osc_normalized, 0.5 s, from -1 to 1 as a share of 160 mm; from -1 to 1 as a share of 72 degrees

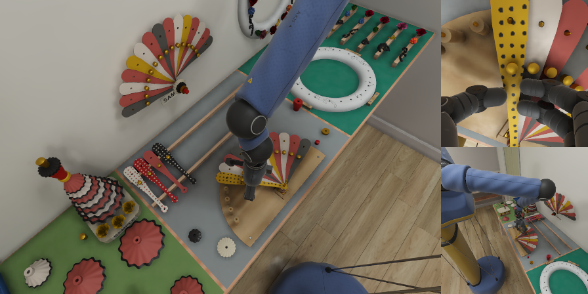R 562 -100 810, 5 -6 -100, 48 -87 8, 13, tips 0 -21 159, 15 16 160, -15 14 160. Base. Camera 377 166 1590, 40 -32 -86, -72 -69 -8

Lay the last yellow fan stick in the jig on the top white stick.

[0.000, 0.000, 0.000, 0.000, 0.000, 0.000, 0.72, 0.000, -0.049, 0.009, 0.000, 0.049, 0.008, 0.000, 0.038, 0.008, 0.000, 0.000, 0.000]
